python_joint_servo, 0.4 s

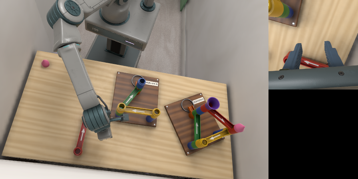R joints 17 66 65 71 133 -74 -81, 657 179 918, -10 16 -98, 84 54 1, 43. Torso joints 512. Base. Camera 818 200 1769, -40 4 -92, -30 94 17
arm.servo_j([0.305, 1.154, 1.128, 1.236, 2.317, -1.293, -1.422])
arm.gripper.move(0.043)
torso.move(0.512)
base.move(0.000, 0.000, 0.000)

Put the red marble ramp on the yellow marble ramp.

arm.servo_j([0.306, 1.199, 1.133, 1.193, 2.231, -1.350, -1.734])
